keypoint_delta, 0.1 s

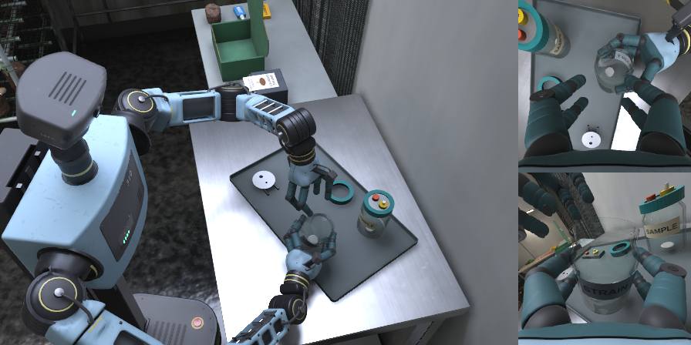R 128 1032 636, 34 -1 94, 86 41 -31, 72, tips 19 -44 131, 19 44 131, -19 44 131, -19 -44 131. L 120 945 669, 22 95 -21, -70 1 -71, 50, tips 19 34 131, 19 -33 131, -19 -33 131, -19 33 131. Base. Camera 1118, -1 78 63, 100 1 0

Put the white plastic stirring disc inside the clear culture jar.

R500494501509537497491499500t500512500i500481499m500480499r500519499 L469517555473507514484508515t500501500i500499500m500499500r500501500 B500500500
